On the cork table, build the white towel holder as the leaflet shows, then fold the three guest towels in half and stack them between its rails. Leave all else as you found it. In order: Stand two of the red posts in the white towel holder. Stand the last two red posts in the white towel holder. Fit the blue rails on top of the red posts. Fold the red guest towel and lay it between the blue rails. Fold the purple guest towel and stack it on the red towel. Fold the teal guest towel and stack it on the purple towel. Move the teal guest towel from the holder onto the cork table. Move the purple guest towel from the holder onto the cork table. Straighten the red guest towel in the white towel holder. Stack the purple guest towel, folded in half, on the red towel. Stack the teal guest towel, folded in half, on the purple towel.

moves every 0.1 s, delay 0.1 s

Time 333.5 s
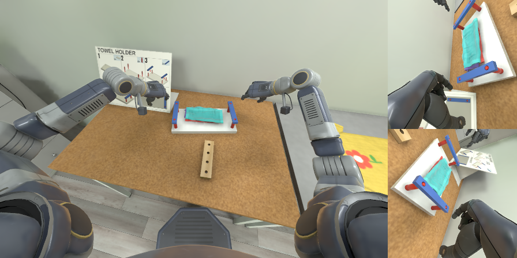C552 R574608381512583554403499523042t515507624i515586626m506544574r490541566l478539559e603594282 L456603375479587545411502455043t515492624i515413626m506456574r490460566l479461560e387565290 E500552

R510538512510487498500 L482532508510516504500
R506531509508490498500 L485537510510515504500
R505521506506493498500 L488537509509514504500
R503510502 L492529507507511503500
R501502499501499500500 L495519504505508502500
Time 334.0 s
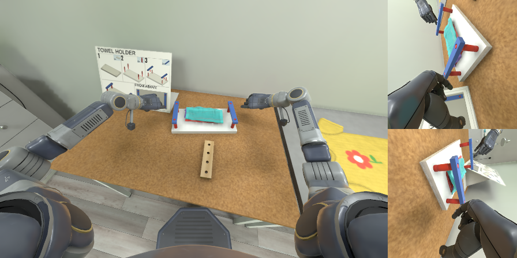C552 R579624387503574567400500505042t515507624i515586626m506544574r490541566l478539559e599601281 L448620380489577563402501481043t515492624i515413626m506456574r490460566l479461560e385580281 E500552

L498508502e503506500
L499502500501501501500e501500501
Le501499502
hold
R499498499t500504500i500497500 L500498499t500496500i500503500
R497491497499503501500t500512500i500489500 L502491496499498498500t500488500i500511500
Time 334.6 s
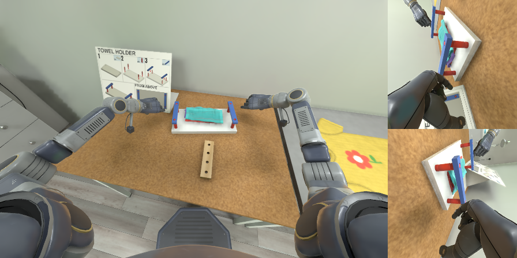C552 R579625387503574567400500504042t515507624i515586626m506544574r490541566l478539559e599601281 L447624381491574566401500486043t515492624i515413626m506456574r490460566l479461560e386585280 E500552

R496483493497506503500i500489500 L505481493497494497500
R494473489495509504500t500504500i500496500e508494497 L508469489494491495500t500498500i500502500e494477505
R491465487493512505500t501515497i501485497m500500498r500500498l501500498e510491497 L512461487493488493500t501486498i502514498m500500498r500500498l500500498e494471507
R486463485492514507500t500502500i500498500m499500500r500500501l501500500e508491499 L517462488493486493500t500498500i500504500m500500499r500499500l500501500
R482466485492515507500t501509499i501488498m500500499r500499500e506492500 L522468490492486493500t500498500i500505500r500499500
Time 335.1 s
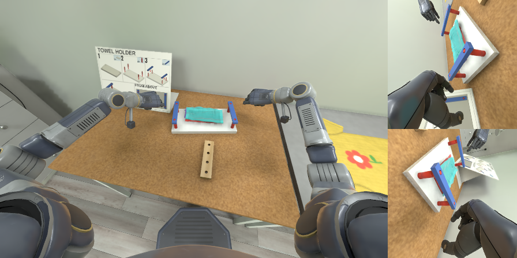C552 R576614383507579561402495518024t515520624i515574625m506544574r490541565l479539559e602599279 L451612377488580559404505474026t515481624i515424626m506456574r490460566l479461559e384576281 E500552

R481477488493515507500t499495501i499505501m500500501r500500501 L523479494491486492500t500504501i499496501m500500501r500500501l500500501
R481488491493514507500 L522490497491486492500t500502500i500498500
R479495493492514507500 L525496500492485492500
R476497493492515507500 L528499501492485492500
R474499492492515507500t500499500 L530501501492485492500
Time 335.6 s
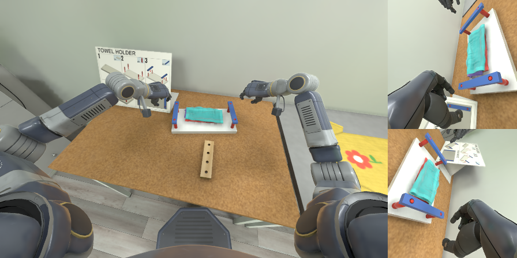C552 R566603377511588546412487545023t515521624i515573625m506544574r490540566l479539559e603597280 L463603374486590542416512448023t515480624i515427626m506456574r490460566l479461560e388568290 E500552

R473500492492514507500 L530501501492486492500
R472501492492514507500 L530501501492486492500e523497522
R472501492492515507500 L529501501492485492500
R473501492492515507500 L526502500492485492500
R473501492492515506500 L524504500492486492500
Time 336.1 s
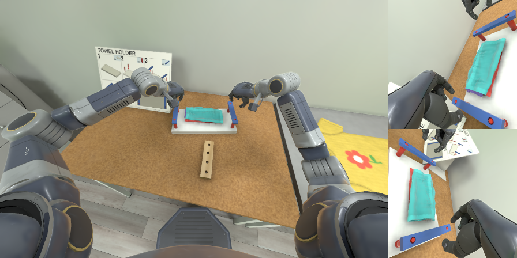C552 R551604373509595529430486569024t515520624i515574625m506544574r490540566l479539559e598599284 L479604374491597524435512425024t515480624i515427626m506456574r490460566l479461560e400567302 E500552

R475502493492515506500e490498512 L521506501492487493500
R479504494492515507500e491498511 L517510501493488494500
R482507495493514507500 L515522500495490495500
R483511495494512506500 L513533499496493496500e513516504
R486522495495509504500 L507537499497495497500e508517500
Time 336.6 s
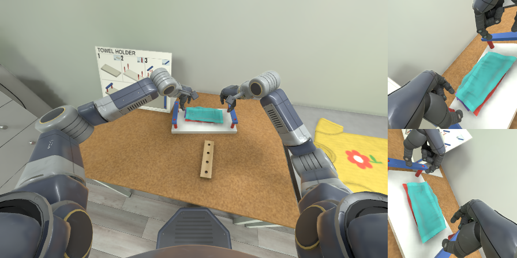C552 R538606369503599513453490588024t515520624i515574625m506544574r490540566l479539559e593598290 L491610374499600509456508410024t515480624i515427626m506456574r490460566l479461560e411571308 E500552

R489533496496506503500 L501534499498496498500e503517497
R494537498497505502500 L500527499
R498533499498505502500 L500520499
R500526499 L500516499
R500520499 L500514499
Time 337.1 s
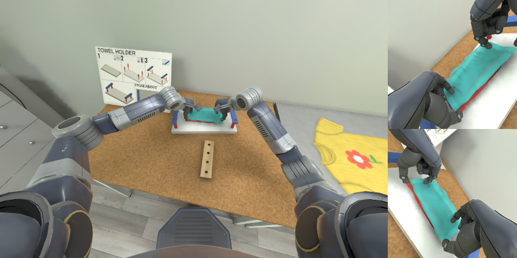C552 R533623368498600506466494594024t515520624i515574625m506544574r490540566l479539559e588607285 L493627374502600505462505408024t515480624i515427626m506456574r490460566l479461560e413579307 E500552

R500516499 L499508499
R500513499
R500508499
L500500499i499500500
hold
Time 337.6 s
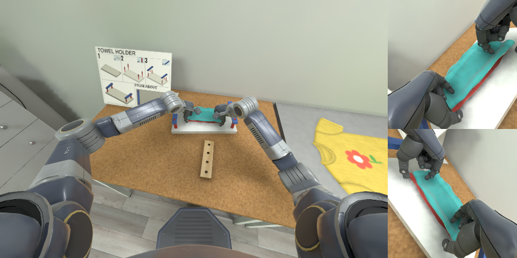C552 R533631368498600506466494594024t515520624i515574625m506544574r490540566l479539559e586611282 L493631374502600505462506408024t515480624i516426626m506456574r490460566l479461560e413581307 E500552

hold
R499500501499500500500t500504500i500496500 L500500501t500496500i500504500
R499500502t500512500i500488500 L501500502499500500500t500488500i501512500
R498500502i500488500 L501500502i501512500
R498500502499500499500i501491500 L501500502t500490500i500507500
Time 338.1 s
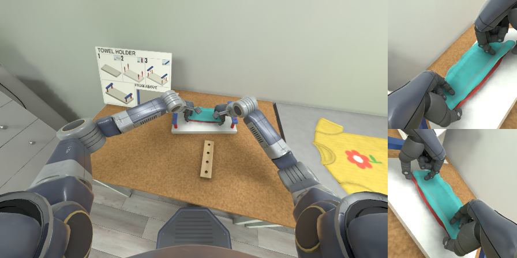C552 R533631369498600505466495594014t515527624i515568626m506543574r490540566l479539559e586610283 L493631375502600505462505408014t515473624i515432626m506456574r490460566l479461560e414581307 E500552

R499500502t501510497i502487496m500500499 L501500502499499501500t500497500i500507499
R499500502t503523492i505474490m500500497r500500497l500500498 L501500502t500498500
R499501502499500500500t504533484i507465482 L500500502499500500500t500495498i501509497
R499500502498500500500m500500497r500500497l501500497 L500500502499500500500t502481493i504521492m500500497r500500497l500500498
R498499502498500499500m500500497r500500497 L501500503498500501500t500497499i501504499m499500500r500500499l501500500
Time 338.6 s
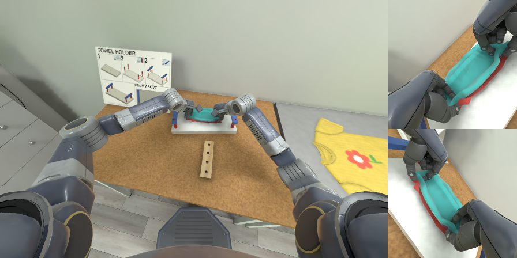C552 R532632370499600503466497594000t516540622i518555623m506544571r490540563l479539557e585609285 L494631377502600503462503407000t516465623i516443624m506456574r490460566l479461560e416581308 E500552

R499499502t503525487i505473485m500500497l501501498 L501499503t501490497i501509497m500500498r500500498l500500499
Rt503523489i505475487m500500497r500500497l500500498 Lt502479491i503518491m500500497r500500497l501500497
R500500500t502520492i504478490m500500497l500500498 Lt502478491i503519491l501500497
R500500500t502516494i503481492m500500497r500500497l500500498 Lt502481493i503516493m500500497r500500497
Rt501512496i502486495m500500497l500501498 Lt501485494i502513494m500500497r500500497l500500498
